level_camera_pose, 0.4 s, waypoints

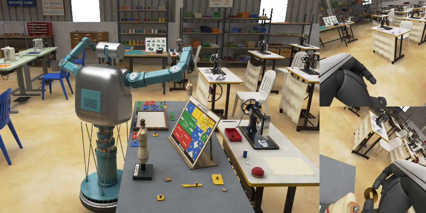R 253 509 2277, 1 100 -1, 48 0 88, 15, tips 17 26 107, 17 66 108, 7 45 65. L -504 444 2633, 55 82 -16, -27 0 -96, 19, tips 15 -23 124, 16 -71 125, 7 -43 74. Base. Camera 854, 0 33 94, 100 -1 0
R563627819501600499548500588015t500500500i500500500m500500500 L374611908555582484473500404019t500500500i500500500m500500500 B500500500

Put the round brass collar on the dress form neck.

R569632815500600500549500587011t500502499i501496499 Li500501500
